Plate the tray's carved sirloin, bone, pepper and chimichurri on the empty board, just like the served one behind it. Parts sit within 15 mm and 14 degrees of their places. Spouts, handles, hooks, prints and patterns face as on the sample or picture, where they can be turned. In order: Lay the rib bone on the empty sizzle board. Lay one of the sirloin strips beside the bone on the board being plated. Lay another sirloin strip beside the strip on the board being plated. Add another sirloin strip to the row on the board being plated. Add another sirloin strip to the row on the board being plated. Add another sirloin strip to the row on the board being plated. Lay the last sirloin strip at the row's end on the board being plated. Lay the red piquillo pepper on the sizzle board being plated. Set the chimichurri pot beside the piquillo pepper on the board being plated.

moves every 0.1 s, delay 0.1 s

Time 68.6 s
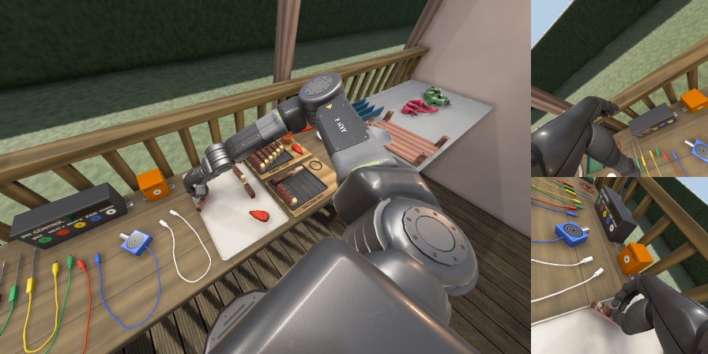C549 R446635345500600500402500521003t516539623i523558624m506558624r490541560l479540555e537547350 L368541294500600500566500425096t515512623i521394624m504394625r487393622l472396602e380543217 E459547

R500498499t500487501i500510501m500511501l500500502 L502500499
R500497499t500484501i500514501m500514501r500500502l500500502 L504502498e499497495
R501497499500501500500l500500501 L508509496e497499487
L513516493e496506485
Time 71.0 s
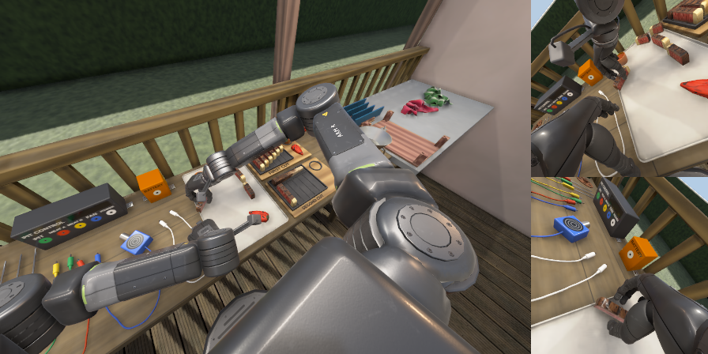C549 R446641344500600500403500525036t515521624i523572625m507572625r490540566l479539560e536552350 L470636303500600500565500424096t515512623i521394624m504394625r487393622l472396602e411586252 E459547

R499504498 L512517532e528526500
R499503498 L503511524e517514500
R500502499 L498509513e508509498
R500501499 L498509504e504509495
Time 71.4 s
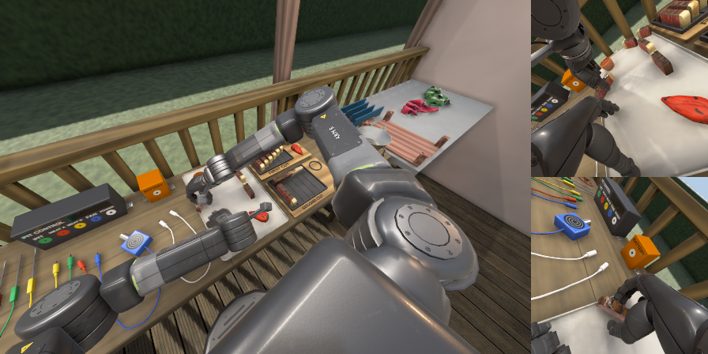C549 R445643343500600500403500525036t515521624i523572625m507572625r490540566l479539560e535554350 L475644316500600499565500424096t515512623i521394624m504394625r487393622l472396602e423596254 E459547

L499509500e504510494
L499507499e504509494
L500505499e503507496
L499506498
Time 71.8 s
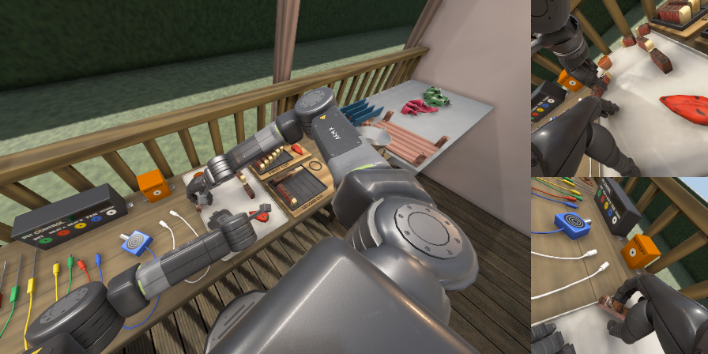C549 R445644344500600500403500525036t515521624i523572625m507572625r490540566l479539560e535554350 L474647317500600500565500424096t515512623i521394624m504394625r487393622l472396602e425600252 E459547

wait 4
Lm501500501
R499499499
Lm501500502
hold
hold
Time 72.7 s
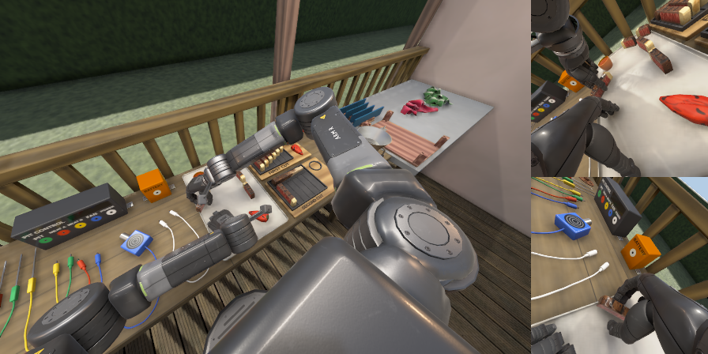C549 R445643344500600500403500525036t515521624i523572625m507572625r490540566l479539560e535554350 L474647317499600502565502424096t515512623i521394624m504394625r487393622l472396602e425600252 E459547

Rt500505500i500495500m500494500 L499505499
R499499500t500511500i500489500m500489500 Lm501499501
Rt500511500i500488500m500488500
Rt500511500i500489500m500495500
Rt500503500i500494500m500494500
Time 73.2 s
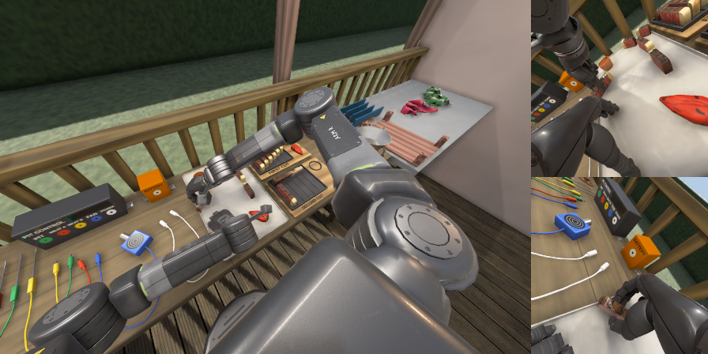C549 R445643344500600500403500525019t515530624i523564626m507563626r490540566l479539560e535554350 L474647317498600502565503424096t515512623i521394624m504394626r487393622l472396602e426600252 E459547

Rt500504500
Rt500504499i500495499m500496499
Rt501511497i499492497m499494497r500500498l500500498
Rt501516495i499489497m499492496r500500497l501500497
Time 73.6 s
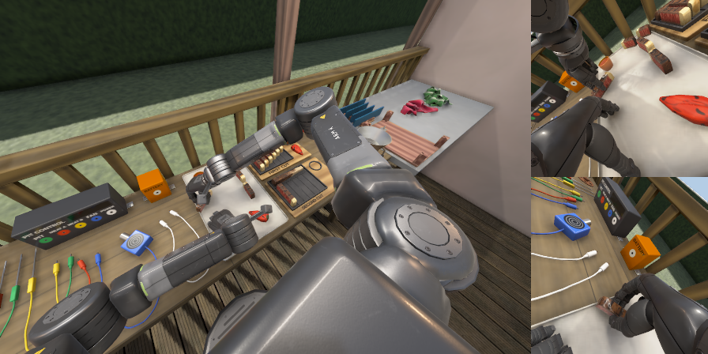C549 R445643344500600500403500525016t515530625i524561627m507561627r490540566l479539560e535554351 L474647317498600502565503424096t515512623i521394624m504394626r487393622l472396602e426600252 E459547

Rt501516495m499491496
Ri498490497r500500497l501501497 Lm502498500
R500498499r500500497 Lt500499500
R500496499l500500498
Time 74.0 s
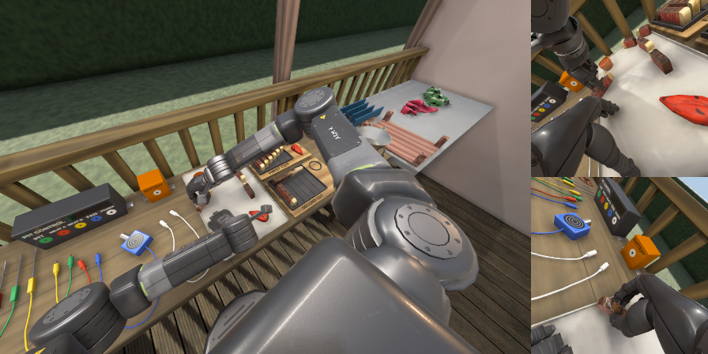C549 R445643344500600500403500525013t515532624i525560627m506560626r490540563l479539557e535554350 L474647317498600502565503424096t515512623i521394624m504394626r487393622l472396602e426600252 E459547

R500495501r500500497l500500498
R500495502l500500498
R500495503r500501497l500501498 Lt501499501m500501501
R501495503l500501498 Lm500502501
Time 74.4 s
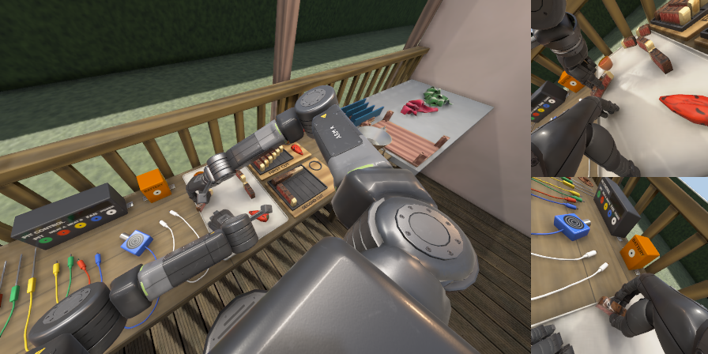C549 R446642344500600500403500525013t516532624i524560627m506560626r490540559l479540554e535553350 L475647317499600502565502424096t515512623i521394624m505391625r487393622l472396602e426600252 E459547

R501495504r500501498l500501498
R502495504r500501498 Lm499503502
R502495504l500501499 Lm498504502
R501495503r500501499 Lm497505502
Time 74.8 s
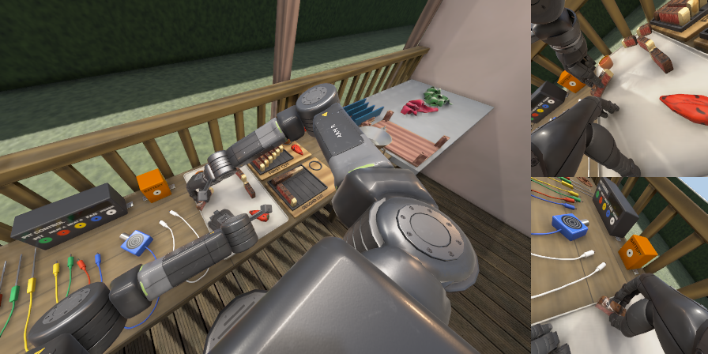C549 R446641345500600500403500525012t516533624i524560627m506560626r490541557l478541552e536552350 L475647317499600502565502424096t515511623i521394624m506390625r487393622l472396602e426600252 E459547

Rr500502499 Lm497506501
Lt500501499m497507501
Lm497507501
R501497501 Lm497507502
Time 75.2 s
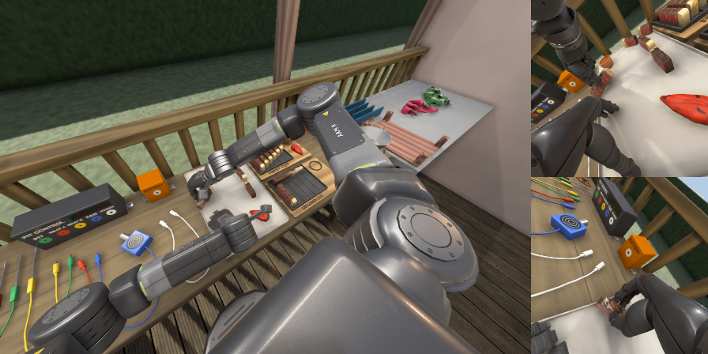C549 R446641346500600500403500525012t517533624i524560627m506560626r490543556l478542551e536552350 L475647317499600502565502424096t516511623i521394624m505391625r487393622l472396602e426600252 E459547

R501497500500502500500 L499505496t499500500m497507502
R502497500500505501500 L499507496t499498501m498507502
R503497499501508501500 L499508496t499497501
R504497498501512502500 L499509496m499507502
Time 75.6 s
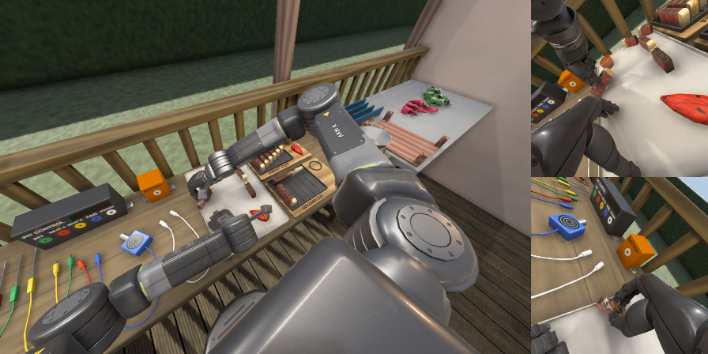C549 R446641346500600500404500527012t517533624i524560627m506560626r490543556l478542551e537553350 L475647317499600502565502424096t516512623i521394624m503392625r487393622l472396602e426600252 E459547

R504498498501514502500
R505498498502516502500 Lt500497500m500508502
R504498497502516502500 Lt500496500
R504498496502515502500
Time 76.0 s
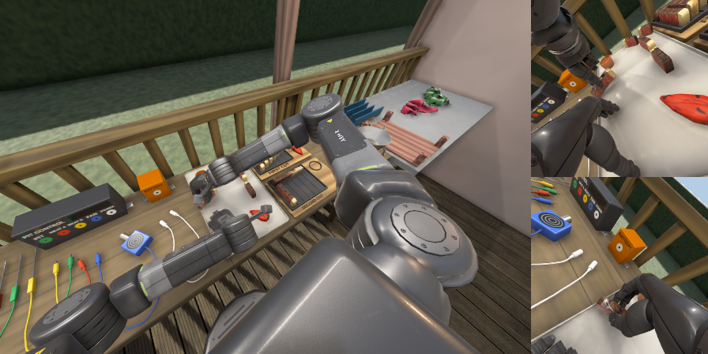C549 R448641345497600501410497543012t517533624i524560626m506560626r490543556l478542551e540559350 L475647317499600502565503424096t515511623i521394624m503392625r487393622l472396602e426600252 E459547

R504498496502515502500 Lt500495501
R503497495502515502500 Lt500496501m501510503
R502498494501515502500
R502498494501515501500
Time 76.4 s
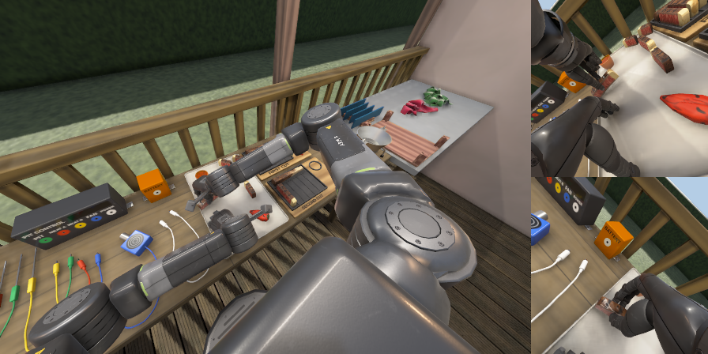C549 R450640344494600505424492564012t516533624i524560626m506560626r490543556l478542551e540563350 L475647317499600502565502424096t515511622i521394624m503392625r487393622l472396602e426601252 E459547

R502498495502513501500 Lm501510503
R501499496502510501500 Lm501511502
R500499497501506500500
hold
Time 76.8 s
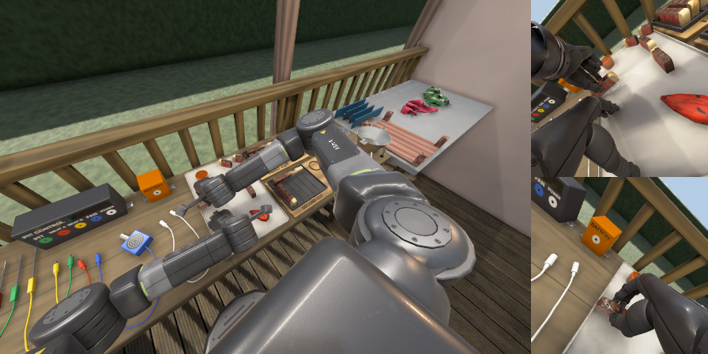C549 R450640342493599509438489577012t516533624i524560626m506560626r490543556l478542551e537567349 L474647317498600502565503424096t515511622i521394624m504392625r487393622l472396602e426601252 E459547

hold
Lm501511503
R500500499500500500500 Lm501512503
hold
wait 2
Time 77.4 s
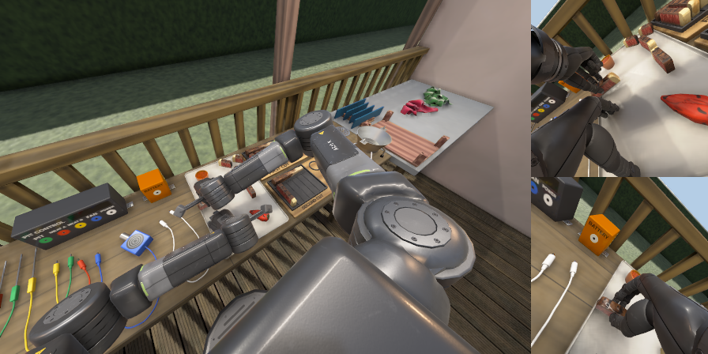C549 R451640342494599509439489579012t516533624i524560626m506560626r490543556l478542551e536567349 L474647317498600502565503424096t515511622i521394624m504392625r487393622l472396602e426600252 E459547

Lm501513502
hold
hold
R499499499
Lm501513502
hold
Lt499496501m501514502
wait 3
Lt499495501
hold
Lm501514503
hold
hold
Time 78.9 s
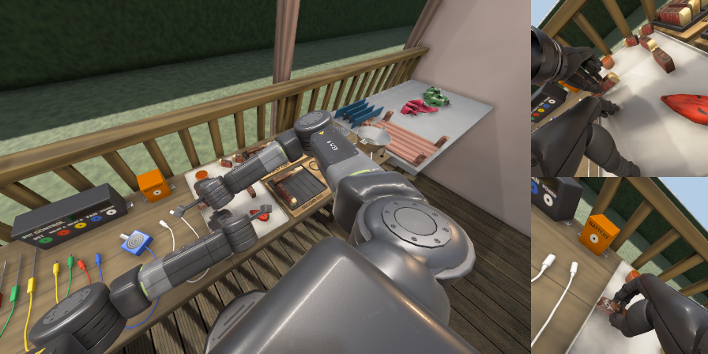C549 R451640342494599509439489579012t516533624i524559626m506560626r490543556l478542551e536567349 L474647317498600502565503424096t515511623i521394624m504394625r487393622l472396602e426600252 E459547

hold
L499510497m501510502
Lm501509502
hold
Lm502508502
Lm502507502
Lm502506502
hold
Lm501505502
hold
Lm501504502
hold
Lm502503502
Lm502502502
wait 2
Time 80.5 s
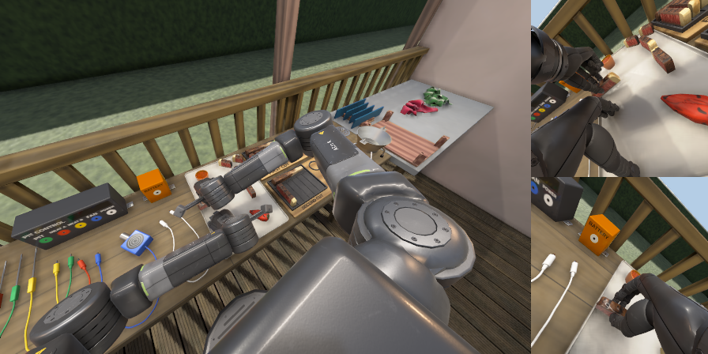C549 R451640342494599509439489579012t516533624i524559626m506560626r490543556l478542551e536567349 L474647317498600503565503424096t515510623i521394624m504396626r487393622l472396602e426601253 E459547

Lt500497501m502501501
hold
Lm502500501
hold
hold
Lm501499501
hold
hold
Lt500498500m502499501
Lm502498501
hold
hold
Lm502498501
hold
Lt501498501m502497501
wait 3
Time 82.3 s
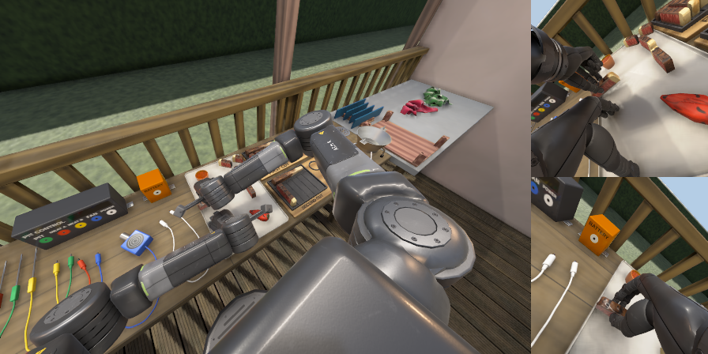C549 R451640342494599509439489579012t516533624i524559626m506560626r490543556l478542551e536567349 L475647317499600502565503424096t515508623i521394624m504395625r487393622l472396602e426601253 E459547

R499492500e499492501 L498507498m502496501
R499483500 L497501498
R500471501 L497485499
R504465501499503499500 L495466497t500502500m500499500
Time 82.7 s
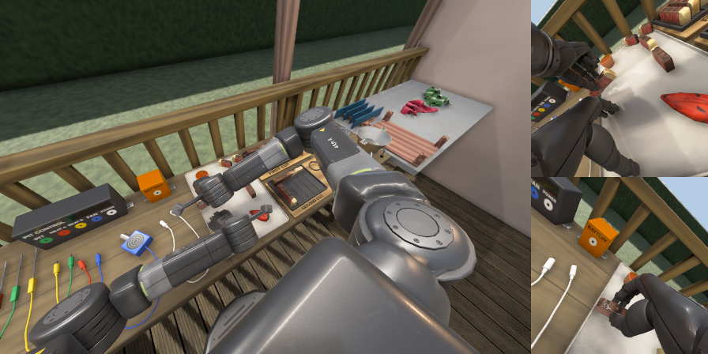C549 R451636342494599509439489579011t516533624i524559626m506559626r490543556l478542551e536565349 L474647316499600501565501424096t516507624i521394624m506391626r487393622l472396602e426600252 E459547

R516472503498510499500 L486449481t499504499m499502499e478484501
R530486506497517499500 L473444464t499505499m498503499e464481493
R547495510495527498500 L462446459e452467489
R560497514493535498500 L455451462e445448487
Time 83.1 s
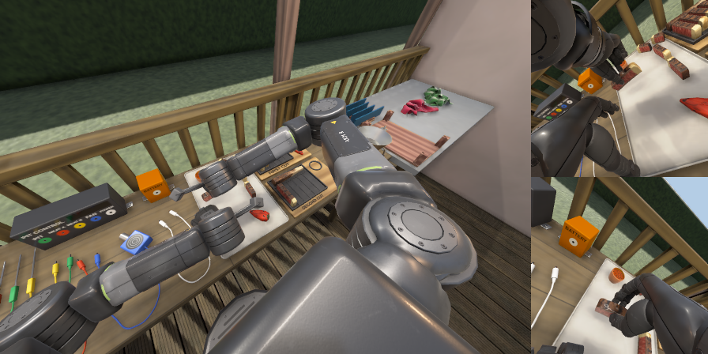C549 R460627344496600506454493589011t516533624i524559626m506559626r490543556l478542551e541559350 L467626307500600501565500424096t515511623i521394624m505393626r487393622l472396602e417594251 E459547

R568499517491539499500 L449457466e441435479
R572500517491541500500 L444461468e442429467
R572500517492541502500 L441465471e447432453
R571499516493540503500 L439468473e456450440
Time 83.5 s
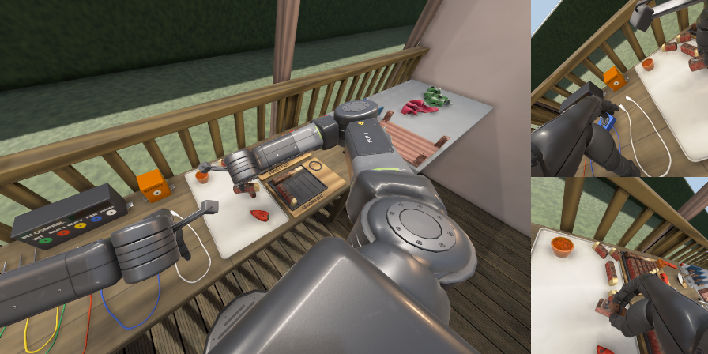C549 R489627351497600495509505599011t516533624i524559626m506559626r490543556l478542551e559559348 L445609294500600501565501424096t515512623i521394624m504394625r487393622l472396602e393570242 E459547

R572499516493540503500 L436470477e467468432
R571500515493540504500 L436472481e476480431
R564503514494537505500 L445477485e485486441
R556505512496532505500 L455482489
